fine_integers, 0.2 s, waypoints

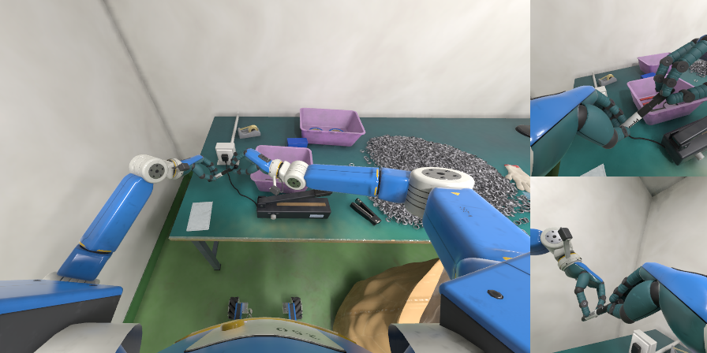R 566 109 304, 8 82 -57, 57 43 70, 4, tips 16 37 124, 21 54 125, 4 59 125. L 571 195 252, 0 -57 -82, -100 0 0, 6, tips 16 -38 123, 22 -58 124, 6 -59 123. Base. Head 0 49. Camera 132 1 754, 66 0 -75, 0 -100 0
56581,10929,30371,-8352,-24755,-13296,442,1558,3675,12387,2101,5355,12467,431,5878,12500,57146,19481,25238,18744,-18710,5920,581,1628,-3752,12258,2193,-5787,12404,554,-5880,12348,0,0,0,10,8501

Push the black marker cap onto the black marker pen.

56521,10989,30412,-8353,-24754,-13294,0,1410,5012,11949,2055,4882,12247,497,4841,11988,57144,19481,25241,18741,-18709,5922,0,2002,-6868,10651,1966,-3514,11212,525,-4927,11898,-6,0,0,12,8501
